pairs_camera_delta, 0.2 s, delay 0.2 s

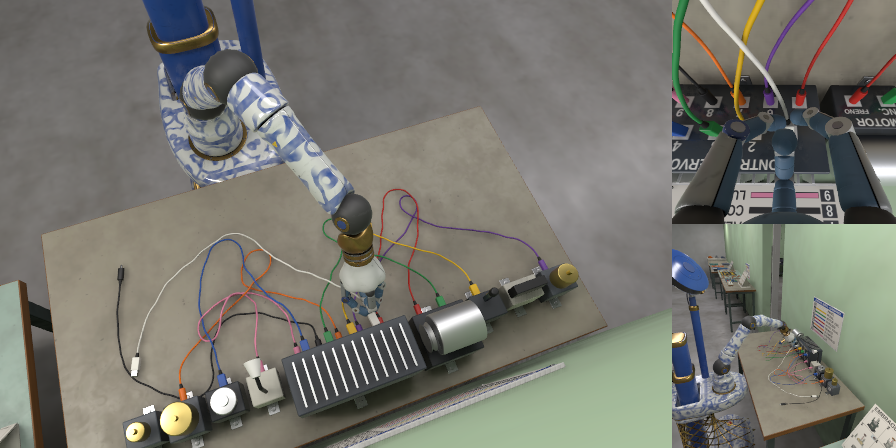R 69 185 1001, 16 81 57, 96 0 -26, 13, tips 0 -6 142, 15 8 146, 18 -10 96. Base. Camera 1086, 2 -40 -92

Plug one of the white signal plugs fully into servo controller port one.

position x=+0 y=+0 z=+0 grip=-13 thumb thumb_x=+0 thumb_y=+6 thumb_z=-5 index index_x=-24 index_y=-14 index_z=-12 middle middle_x=+0 middle_y=+0 middle_z=+0 | base forward=+0 left=+0 turn_left=+0.0
